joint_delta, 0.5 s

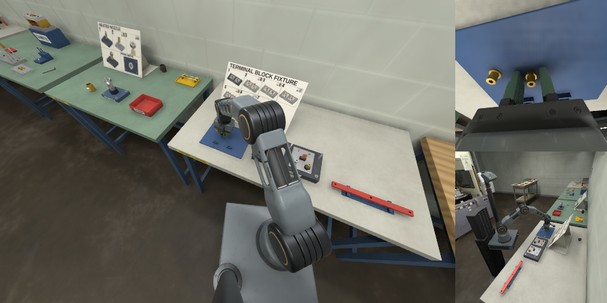R joints -26 52 75 0 53 46, 561 248 25, 0 0 -100, -34 -94 0, 30. Torso joints 505. Base. Camera 11 174 671, 55 6 -83, 10 -99 0

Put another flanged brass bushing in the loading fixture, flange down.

R500500499500500500470
